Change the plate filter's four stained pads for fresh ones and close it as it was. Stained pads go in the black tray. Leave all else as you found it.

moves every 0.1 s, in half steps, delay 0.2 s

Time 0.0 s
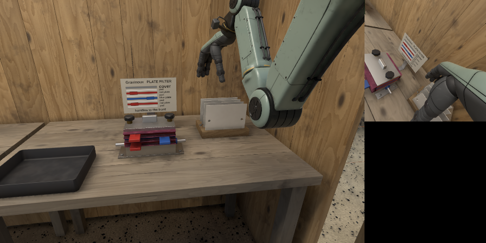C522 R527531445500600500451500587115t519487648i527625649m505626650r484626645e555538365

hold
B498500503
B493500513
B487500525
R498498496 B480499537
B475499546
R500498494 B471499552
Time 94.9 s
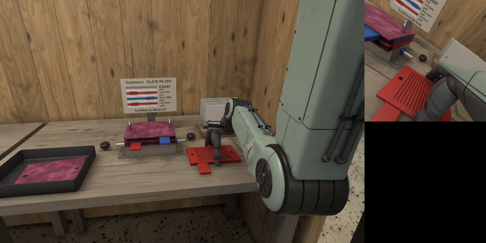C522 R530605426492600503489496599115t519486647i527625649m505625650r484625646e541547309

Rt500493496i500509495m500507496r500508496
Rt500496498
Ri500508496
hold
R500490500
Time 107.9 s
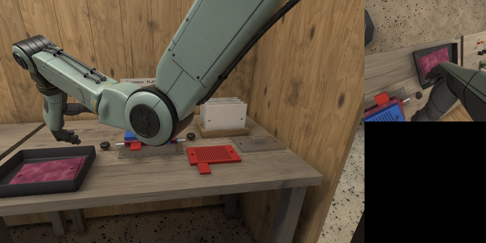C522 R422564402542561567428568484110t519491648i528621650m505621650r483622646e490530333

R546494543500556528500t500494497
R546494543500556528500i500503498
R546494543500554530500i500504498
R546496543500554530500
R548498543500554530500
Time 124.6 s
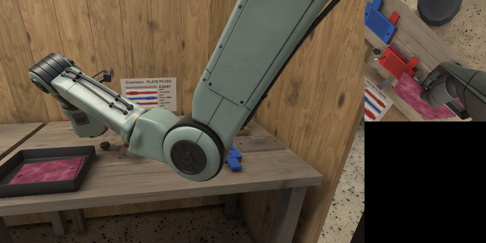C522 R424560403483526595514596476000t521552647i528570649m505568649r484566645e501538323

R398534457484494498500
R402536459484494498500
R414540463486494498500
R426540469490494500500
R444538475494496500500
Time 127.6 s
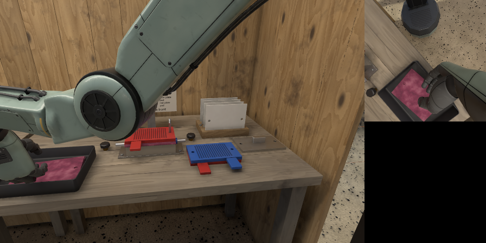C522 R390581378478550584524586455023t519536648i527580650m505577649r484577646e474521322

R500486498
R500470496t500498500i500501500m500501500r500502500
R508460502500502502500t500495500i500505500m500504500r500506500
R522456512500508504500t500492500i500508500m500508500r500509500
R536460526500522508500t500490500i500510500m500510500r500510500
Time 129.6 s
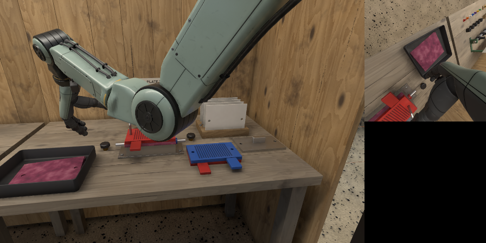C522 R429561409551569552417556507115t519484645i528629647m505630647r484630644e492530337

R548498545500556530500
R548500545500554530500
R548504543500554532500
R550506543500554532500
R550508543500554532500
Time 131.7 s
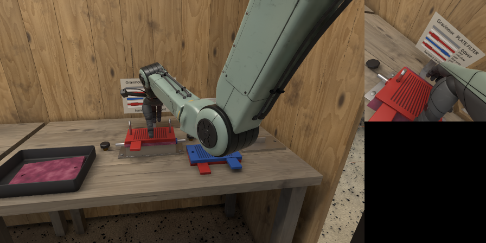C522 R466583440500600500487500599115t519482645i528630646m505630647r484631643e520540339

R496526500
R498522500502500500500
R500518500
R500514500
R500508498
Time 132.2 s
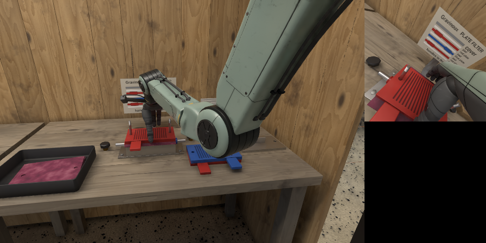C522 R466589440500600501487499599115t519482645i528630646m505630647r484631643e520540338

hold
hold
Rt500500501m500498501r500498501
R500500500t500504503i500496503m500495503r500495503
Rt500507504i500493504m500492503r500491502
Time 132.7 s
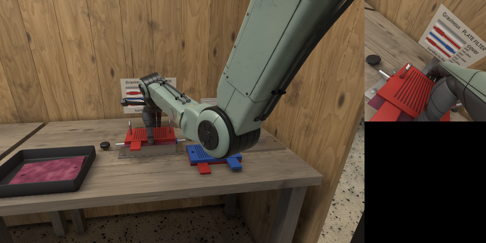C522 R466590440500600501487499599115t519482645i528630646m505630648r484631643e520540338

Rt501510503i500490503m500489501r500490501
Rt500506502i500489502m500487501r500489500
Rt501500500i500501500m500501500r500499500
Rt500515504i499496502m500499501r500497501
Rt501532505i499488503m500496501r500498501
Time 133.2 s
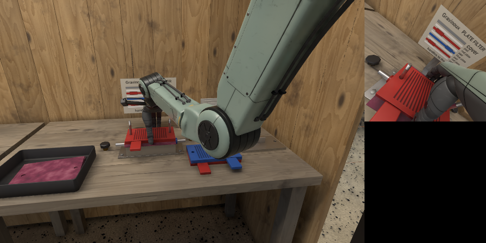C522 R466590441500600502487498599115t519484647i528623649m505622649r484621645e520540338

Rt501541504i499478504m500490501r500493502
Rm500489501
Rt500540504i500475505m501485501
hold
Rt499541504
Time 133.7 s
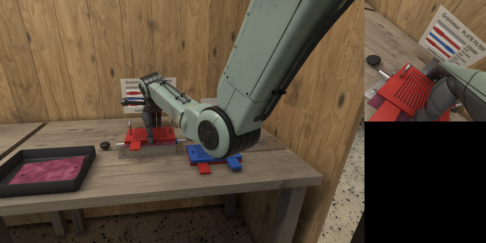C522 R466590440500600502487498599115t520489648i527624649m505623650r483623645e520540338

Rm500487500
hold
R500502500
R502494500
R502480500500498500500
R502458500
R500438500
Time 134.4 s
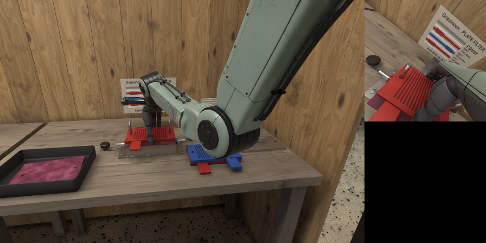C522 R466588440500600501486499599115t520488648i527623650m505622650r484622645e521540338

R500426500
R500424500
R500424500
R500430500
R502450496t498542504r501494501
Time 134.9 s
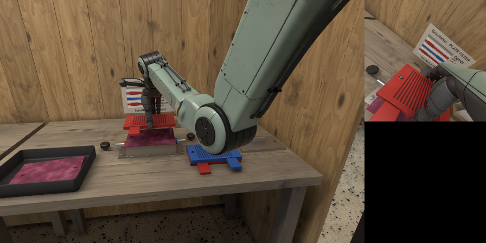C522 R466570440500600502486498599115t520488648i527623650m505622650r484622645e519539341

R508472490
R526488476
R548496461
R575506445
R595514441
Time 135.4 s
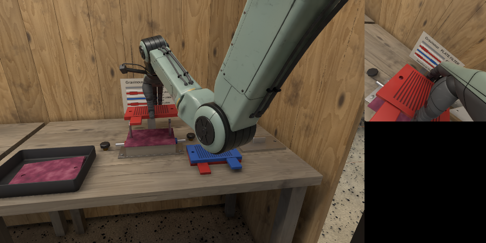C522 R472563435500600502486498599115t519488648i527623650m505622650r484622645e522541338

R607524449
R610534459498502500500
R610544473
R610550485
R608554497498500498500
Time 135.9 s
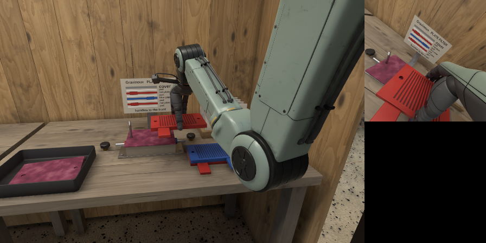C522 R501571423499600501487498599115t519488648i528623650m505622650r484622645e536547318

R602560505
R590566513498502498500
R574566515
R548554513
R524538508
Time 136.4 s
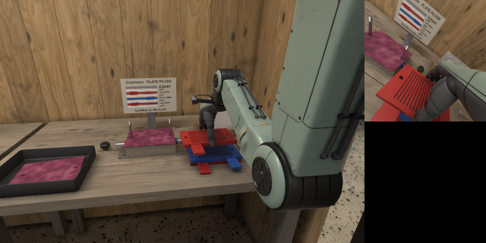C522 R527588425499600500487500599115t519488648i528623650m505622650r484622645e540547311

R506518504
hold
hold
hold
R502510500502500504500
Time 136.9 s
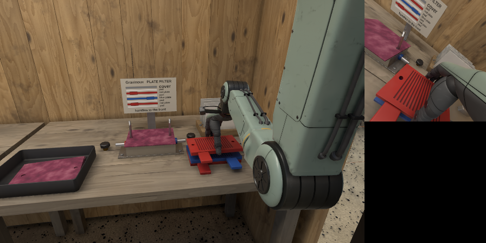C522 R530594426500600500488500599115t519488648i528623650m505622650r484622645e541547311

R502522500502500506500
R502522498
R500516498t500531505i500483504m500491501r500495501
R500508500t500510502i500494501m500497500r500498500
R500502500t500499500i500501500m500501500r500501500
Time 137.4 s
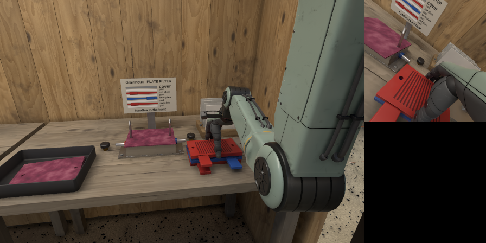C522 R530598426498600501488499599115t519488648i528623650m505622650r484622645e541547310

hold
R500502498t500501500m500502500r500502500
R500502498500500500500t500501500i500502499m500502500r500502500
Rt500498498i500504498m500503499r500503500
Rt500494496i500512494m500508496r500508497
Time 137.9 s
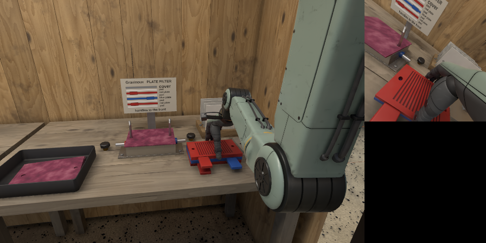C522 R530598426497600501488498599115t519484646i528623650m505624650r484624645e541547310

R500502500t501492494i500507495m500508496r500508496
Rt501494497i500511493
Rt501499500i500503497
Rt500502502i500502499
R500490500t500502501
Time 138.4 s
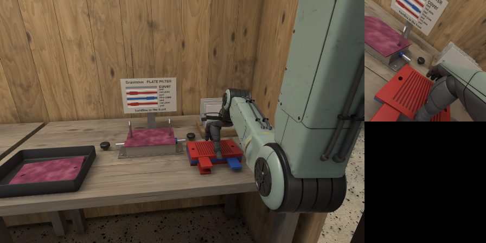C522 R530599426497600501488498599115t519477643i527633644m505633646r484633641e541547310

R500472500t500502500i500499501
R498454500500496498500t500506503i500499501m500497502r500498502
R494444498500492496500t500509504i500496503m500493504r500494504
R488446498498484490500t500511504i500492504m500490503r500491504
R478454496498470480500t500511503i500490504m500489502r500489502
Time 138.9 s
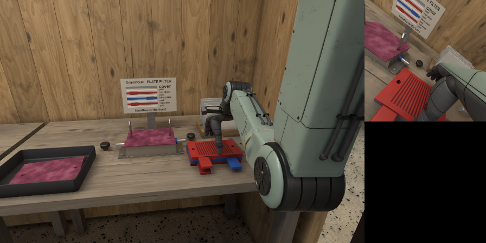C522 R530590425499600501485498599115t519483646i527632646m505630648r484631643e541547311

R470464494498458472500t500510502i500489503m500489501r500489501
R464474490498452468500t500504500i500491501m500490500r500489500
R462482488498450468500t500501500i500492500m500490500r500489500
R460488488498448468500t500501500i500492500m500489500r500489500
R460494488498446468500t500505500i500491500m500489500r500489500
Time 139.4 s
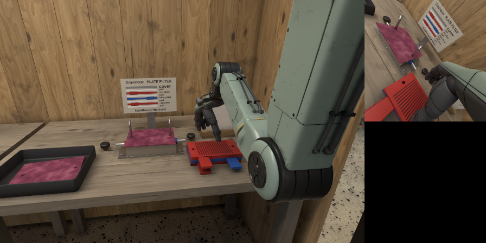C522 R522580423524597505449508585100t520495649i527616650m505613650r484613645e539547316

R460498488498446470500t500508500i500490500m500489500r500489500
R460500488500448470500t500510500i500489500m500489500r500489500
R458502486500448470500t500510500i500489500m500489500r500489500
R460504486500446470500t500511500i500489500m500489500r500489500
R460506486500446470500t500511500i500489500m500489500r500489500
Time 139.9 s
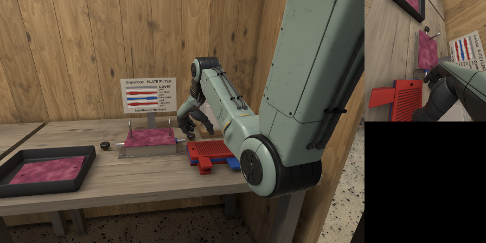C522 R512579420546586524419530550072t520506649i527600650m505595650r484596646e537547318

R462508486500446472500t500511500i500489500m500489500r500489500
R462508486500446472500t500511500i500489500m500489500r500489500
R462510486500446472500t500511500i500489500m500490500r500495500
R464510488500446472500t500511500i500489500m500495500r500495500
R464510488500444472500t500511500i500495500m500497500r500496500
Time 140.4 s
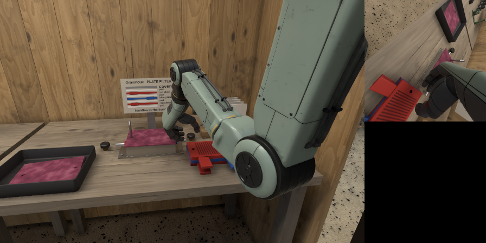C522 R501581418549571551416554505038t520523649i527582650m505578650r484579646e535547318

R466512488502444472500t500511500i500496500
R466512488502444474500t500507498i500495499m500497499
R466510490500444474500t500501500i500499500m500499500
R468512490500446474500t500501500i500499500
R470512492500446474500t500507499i500497499m500499500
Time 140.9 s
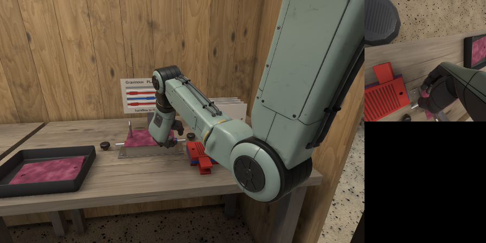C522 R491583415532559574442574467019t520536648i527574650m505574649r484576646e533547317

R470512492500444474500t502520494i500489497m500494498
R468512492502444474500t500501500i500501500m500501500
R466512492502446474500m500502501
R464514494500450478500i500507502
R462514496500460482500
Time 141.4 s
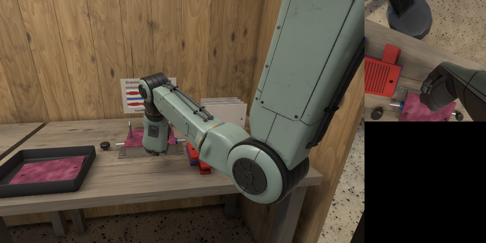C522 R481587413503552585486585448012t520542647i527572649m505574649r484575646e532547316

R464512498500474488500
R472510498500486494500
hold
hold
hold
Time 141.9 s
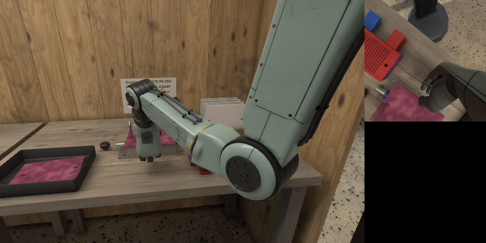C522 R472590413489553584507585448017t520538648i527575650m505575650r484575646e529546318

hold
R498506514
R496510528
R496510532
R498506528
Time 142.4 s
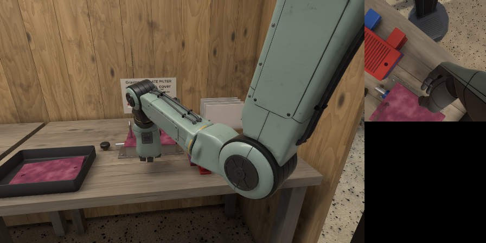C522 R472591415489553584507585448017t520538648i527575650m505575650r484575646e528546320

R498504522
R498498518
R500490510508500500500
R500482504516500502500
R498478500524500504500
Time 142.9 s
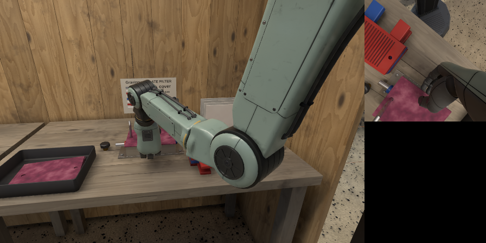C522 R471591421489551585507586450018t520538648i527575650m505575650r484575646e526545323

R500478498532500504500
R500482498530500502500
R500488502526500502500t500501501i500498500m500497500r500498500
R498492510516500502500t500504501i500494500m500494500r500495500
R500496516508500502500t500505500m500499499r500495500
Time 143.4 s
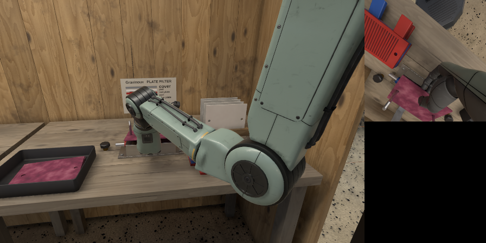C522 R471585422488528595504596473017t520538649i527575650m505575650r484575646e532547315

Rt500506500i500494500r500494500
R500500504t500506500i500500499r500495500
Rt500505500r500494500
Rt500506500i500502500r500499500
Rt500504498i500497500r500499499
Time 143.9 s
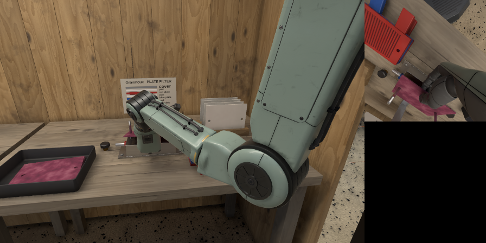C522 R471584424488524596503597476006t520546649i527570649m505574649r484567646e532547315

Rt501516493i500489497m500496498r500498499
Rt503527487i499482493m501492497r501494498
Rt504532484i499481492m501491497r501494497
R500500498502500500500r501493497
R500496498512500496500i499481492
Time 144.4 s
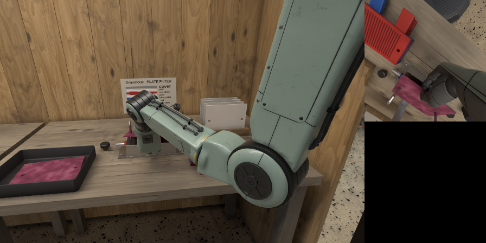C522 R471584424488524596503597476000t520551647i527568649m506569648r484567646e532547315

R500494496520500492500i499480492r500496498
R500488494524498492500
R500480494522498492500
R500460496512500496500
R500440500
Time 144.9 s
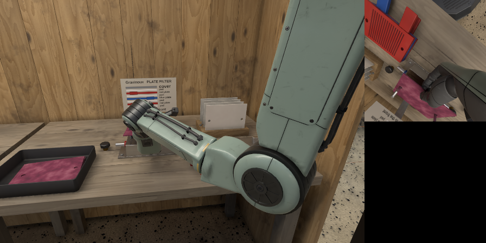C522 R471581423488509599509599492000t520551647i528568650m506568648r484567645e534547312

R500430498502500500500
R500428496
R496438498
R486452498
R458466490
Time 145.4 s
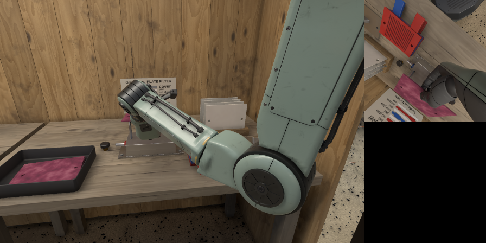C522 R471563423488507599510599494000t520551647i528568650m506568648r484566645e533547313

R428476479500500500500
R404486469494498500500
R388492461490496498500
R382498457486494496500
R384504455482494496500
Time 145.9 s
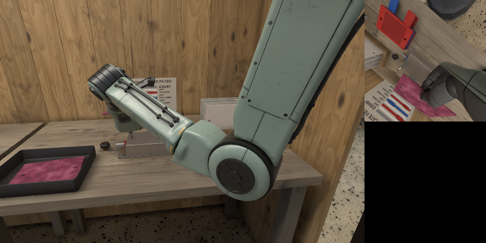C522 R450558416487511598511599490000t520551647i528568650m506568648r484566645e519544319

R385508453480492498500
R387512451480492498500
R389516451480492498500
R389520449480492498500
R391526447480492496500
